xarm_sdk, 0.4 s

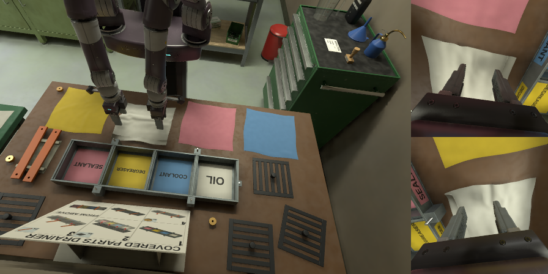R 396 -94 65, 1 0 -100, -100 0 -1, 54. L 392 84 66, 1 0 -100, 100 1 1, 54. Base. Camera 916 264 812, -53 2 -85, -9 99 8
right.set_servo_cartesian([396.4, -93.8, 64.9, -179.3, 0.1, -90.1])
right.set_gripper_position(490)
left.set_servo_cartesian([391.9, 84.1, 65.7, 179.6, 0.2, 90.4])
left.set_gripper_position(491)
base.move(0.0, 0.0, 0.0)

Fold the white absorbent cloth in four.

right.set_servo_cartesian([355.3, -92.7, 50.5, -179.8, 0.1, -90.1])
right.set_gripper_position(526)
left.set_servo_cartesian([350.8, 83.7, 52.4, 179.7, 0.2, 90.4])
left.set_gripper_position(527)
